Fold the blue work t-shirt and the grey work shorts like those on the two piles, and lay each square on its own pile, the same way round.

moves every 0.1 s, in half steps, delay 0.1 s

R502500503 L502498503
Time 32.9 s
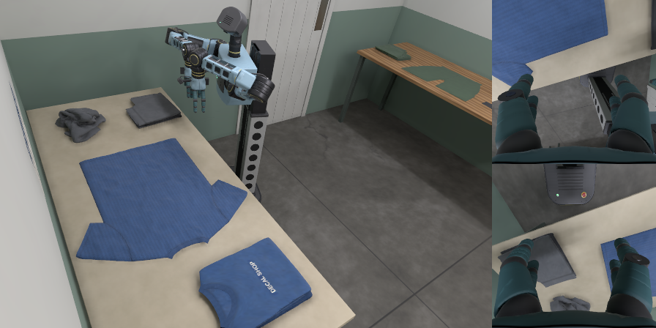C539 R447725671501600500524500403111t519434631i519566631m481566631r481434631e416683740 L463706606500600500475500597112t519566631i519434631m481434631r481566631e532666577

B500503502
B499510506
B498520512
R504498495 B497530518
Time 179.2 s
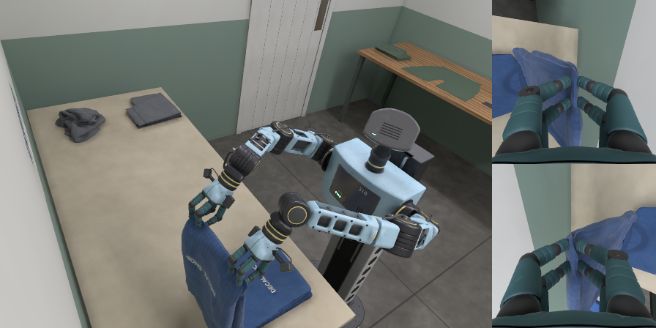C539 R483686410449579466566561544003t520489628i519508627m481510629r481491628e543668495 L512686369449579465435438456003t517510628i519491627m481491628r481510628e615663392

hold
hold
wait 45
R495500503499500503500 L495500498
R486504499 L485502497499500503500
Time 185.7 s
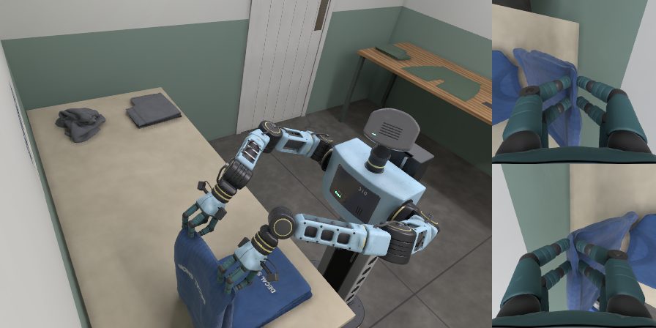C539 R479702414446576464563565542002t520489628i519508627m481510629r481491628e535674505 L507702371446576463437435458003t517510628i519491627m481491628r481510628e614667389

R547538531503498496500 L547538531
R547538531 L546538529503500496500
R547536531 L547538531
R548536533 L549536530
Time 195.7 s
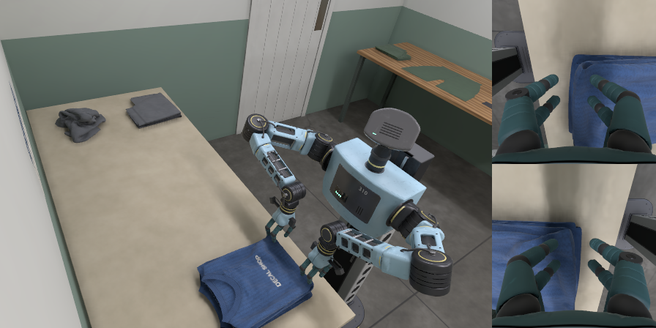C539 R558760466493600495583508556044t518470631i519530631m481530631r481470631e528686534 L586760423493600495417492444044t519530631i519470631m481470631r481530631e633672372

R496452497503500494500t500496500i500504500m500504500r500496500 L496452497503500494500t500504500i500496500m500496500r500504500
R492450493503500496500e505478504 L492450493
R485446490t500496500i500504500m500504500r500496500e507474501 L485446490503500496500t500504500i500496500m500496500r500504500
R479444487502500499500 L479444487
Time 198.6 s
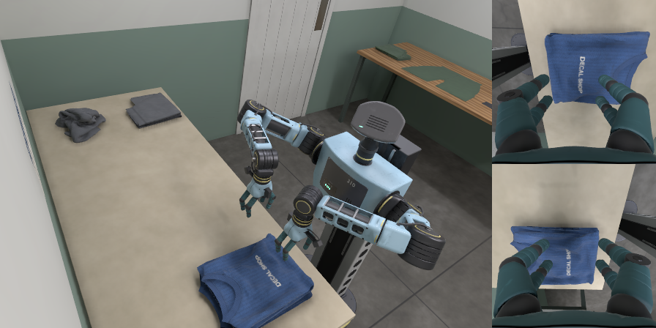C539 R528722465500600500583500556069t518457631i519543631m481543631r481457631e518674543 L557722423500600500417500444070t519543631i519457631m481457631r481543631e623664389

B506459500
B507456500
B507453500
B508450500
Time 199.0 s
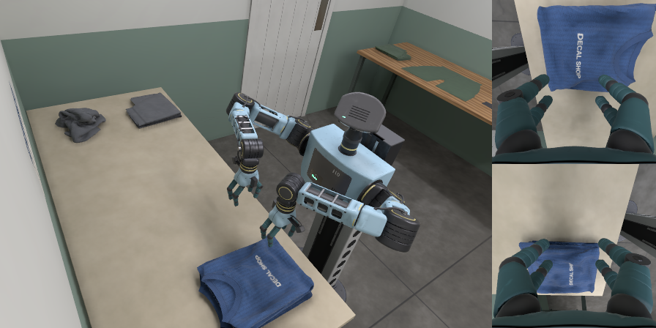C539 R516723479500600500583500556069t518457631i519543631m481543631r481457631e506674557 L545722436500600500417500444070t519543631i519457631m481457631r481543631e610664403

B508446500
B509443500
B509441500
B510439500
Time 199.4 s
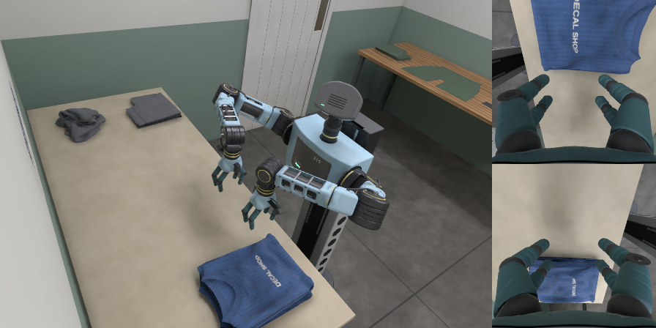C539 R502723494500600500583500556069t518457631i519543631m481543631r481457631e494674570 L531722451500600500417500444070t519543631i519457631m481457631r481543631e599664416

B510437500
B510434500
B510432500
B511431500
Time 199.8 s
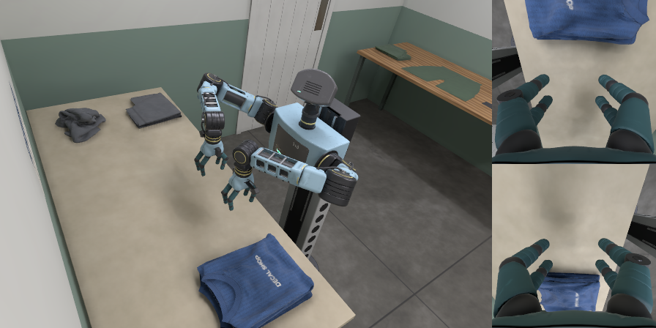C539 R482723517500600500583500556069t518457631i519543631m481543631r481457631e471674596 L510722474500600500417500444070t519543631i519457631m481457631r481543631e575664442

B511430500
B511428500
B511427500
B511427500
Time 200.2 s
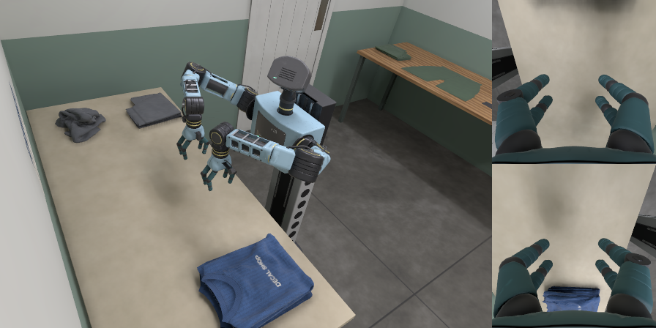C539 R464723537500600500583500556069t518457631i519543631m481543631r481457631e455674613 L492722494500600500417500444070t519543631i519457631m481457631r481543631e560664459

B511426500
B512426500
B512426500
B512426500
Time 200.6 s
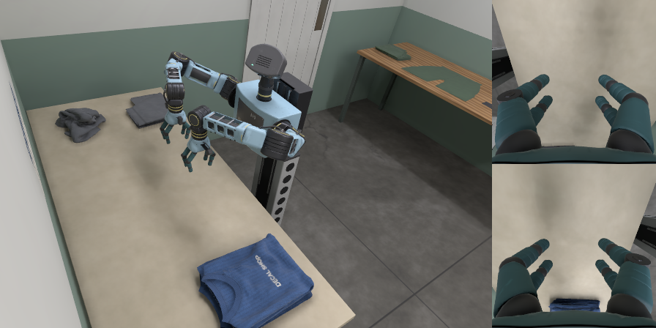C539 R439722563500600500583500556069t518457631i519543631m481543631r481457631e428674642 L468722521500600500417500444070t519543631i519457631m481457631r481543631e533664488

B511426501
B511427501
B511428500
B511428499
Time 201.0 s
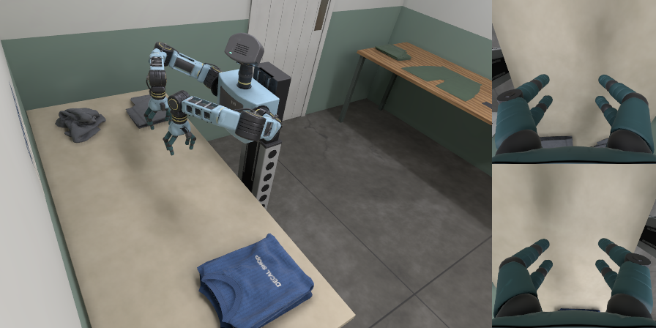C539 R418723587500600500583500556069t518457631i519543631m481543631r481457631e407674666 L447722545500600500417500444070t519543631i519457631m481457631r481543631e512664512

B511430500
B511432500
B510433500
B510435500
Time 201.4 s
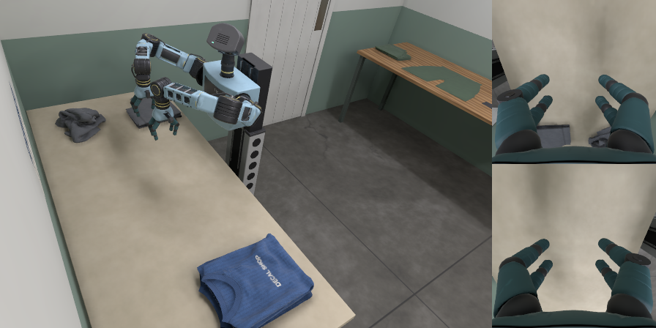C539 R398723609500600500583500556069t518457631i519543631m481543631r481457631e387674688 L426722567500600500417500444070t519543631i519457631m481457631r481543631e492664534

B510437500
B509440500
L502500499 B509442500
B509445500
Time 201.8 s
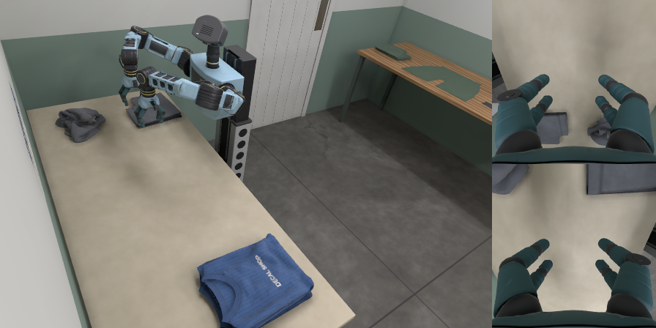C539 R380723629500600500583500556069t518457631i519543631m481543631r481457631e369674707 L408722587500600500417500444070t519543631i519457631m481457631r481543631e474664553

B508448500
B507451500
B507454500
B507458500
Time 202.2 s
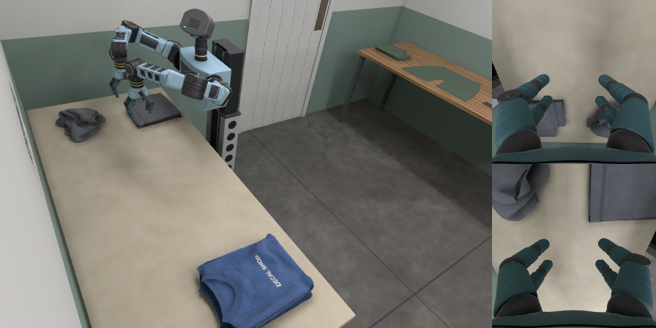C539 R366723644500600500583500556069t518457631i519543631m481543631r481457631e358674720 L395722602500600500417500444070t519543631i519457631m481457631r481543631e463664566

B506461500
B505464500
B505468500
B505472500
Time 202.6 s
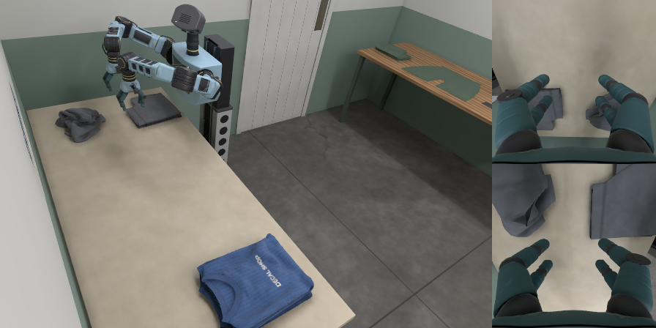C539 R355723657500600500583500556069t518457631i519543631m481543631r481457631e347674732 L383722614500600500417500444070t519543631i519457631m481457631r481543631e451664579

B504476500
B503480500
B502484500
B502488500
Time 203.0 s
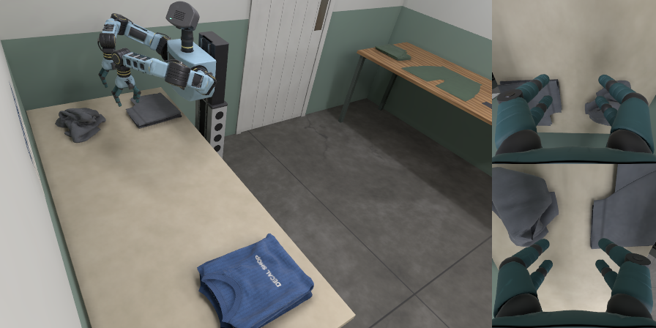C539 R347723665500600500583500556069t518457631i519543631m481543631r481457631e339674740 L376722622500600500417500444070t519543631i519457631m481457631r481543631e444664587

B501492500
hold
hold
hold
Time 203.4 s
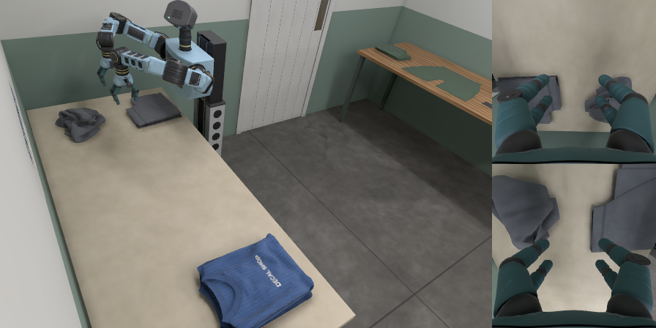C539 R345723668500600500583500556069t518457631i519543631m481543631r481457631e337674743 L374722625500600500417500444070t519543631i519457631m481457631r481543631e442664589

L493504495t500502500i500499500m500498500r500502500
L480510493498502501500t500504500i500496500m500496500r500504500
L462520489497502504500m500496500
L449526487497504504500t500505500i500494500m500494500r500505500
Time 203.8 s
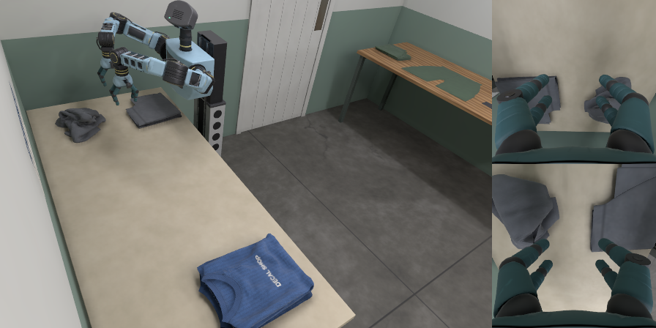C539 R345723667500600500583500556069t518457631i519543631m481543631r481457631e337674743 L372723624500600500417500445074t519545631i519455631m481455631r481545631e440665590

L442530482497504506500i500496500m500496500
L438532479t500505500i500495500m500495500r500506500
L438534479497504506500i500496500m500496500r500504500
L438534479t500505500i500495500m500495500r500506500
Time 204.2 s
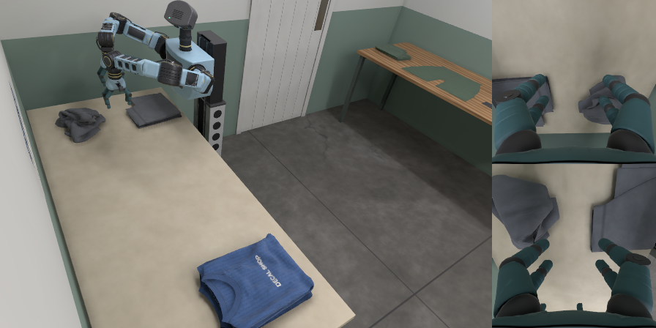C539 R345723667500600500583500556069t518457631i519543631m481543631r481457631e337674743 L364728621498600499416498446083t519550631i519451631m481451631r481549631e435667591

L438534479497504506500i500496500m500496500r500504500
L437534478495504507500t500505500i500494500m500494500r500505500
L437532478i500496500m500496500
L436532479495504507500t500505500i500495500m500495500r500505500
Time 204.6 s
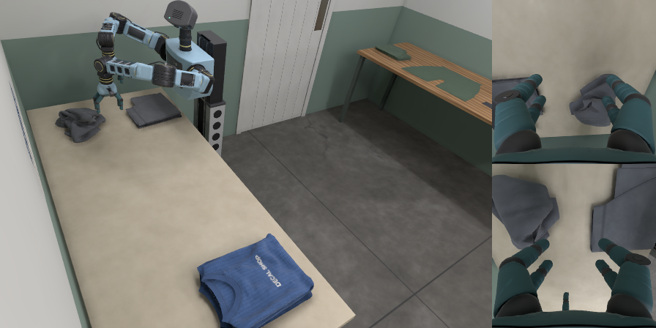C539 R345723667500600500583500556069t518457631i519543631m481543631r481457631e337674743 L352734617495600497415494448095t519556631i519445631m481445631r481555631e426672595

L436532480
L436534480497504506500t500505500i500495500m500495500r500505500
L438534479497504506500r500504500
L438534479495504507500t500505500i500495500m500495500r500505500
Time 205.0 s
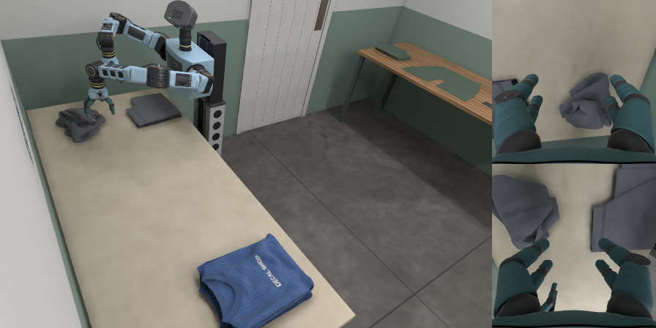C539 R345723667500600500583500556069t518457631i519543631m481543631r481457631e337674743 L341739614493600495414492450106t519561631i519440631m481440631r481560631e418677599

L437532478t500503500
L438532479495504507500t500503500i500496500m500496500r500504500
L446528482r500502500
L458522487
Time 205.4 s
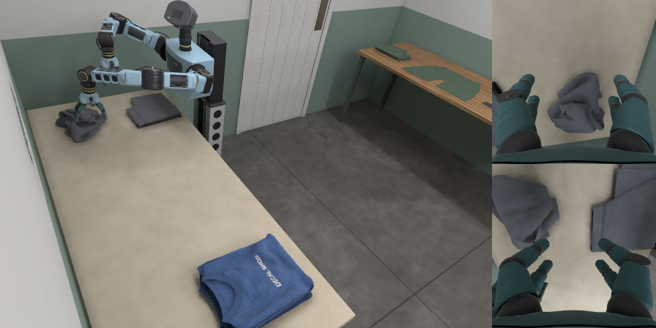C539 R345723667500600500583500556069t518457631i519543631m481543631r481457631e337674743 L331745610490599494413488452112t519566631i519435631m481435631r481566631e411683605

L475512491
hold
hold
hold
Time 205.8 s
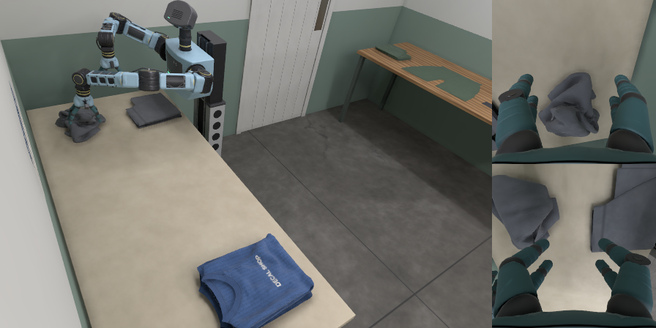C539 R345723667500600500583500556069t518457631i519543631m481543631r481457631e337674743 L326747609489599493413487453112t519566631i519434631m481434631r481566631e409686608

hold
R501504497498508501500t500499500i500501500m500501500r500499500 L511496496
R497508495498516501500t500498500i500502500m500502500r500498500 L519494489
R494514490496528500500 L531488481502500499500
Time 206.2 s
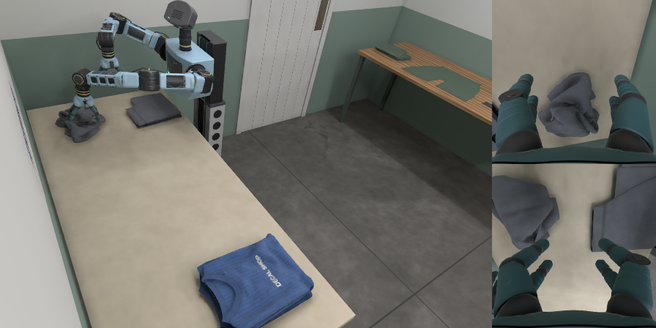C539 R345723667500600499585501553070t518457631i519543631m481543631r481457631e337674743 L327747608489599493413487453112t519566631i519434631m481434631r481566631e410685607

R491518484496538500500t500497500i500503500m500503500r500497500 L540486473503500496500
R491522480494546501500 L545482470
R491524480494548501500t500497500i500503500m500503500r500497500 L547482469503500494500
R491524480494550501500e500500488 L549482468
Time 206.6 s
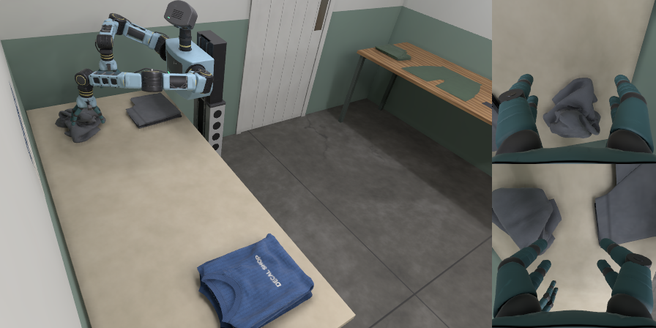C539 R343727664499600497595502532076t518454631i519546631m481546631r481454631e337675742 L333745604490599494413489452112t519566631i519434631m481434631r481566631e415682601

R489524481494550501500t500498500i500503500m500503500r500497500 L547482469503500494500e531482474
R489524481494550501500 L547482469
R488524482494548501500t500498500i500503500m500503500r500497500 L547482469504500495500
R488524482494548501500t500498500 L547480469504500495500
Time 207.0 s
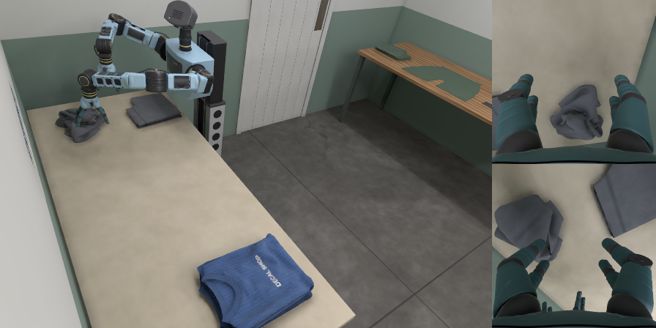C539 R341731661497600494600503505080t518452631i519548631m481548631r481451631e337675740 L340742599493600496412492452112t519566631i519434631m481434631r481566631e421679596

R489524481494548501500t500497500i500503500m500503500r500497500 L549482468503500494500
R489524481494548501500r500498500 L549482468503500494500
R489524481494548501500t500497500i500503500m500503500r500497500 L549482468
R489524481494548501500r500498500 L547482469503500496500
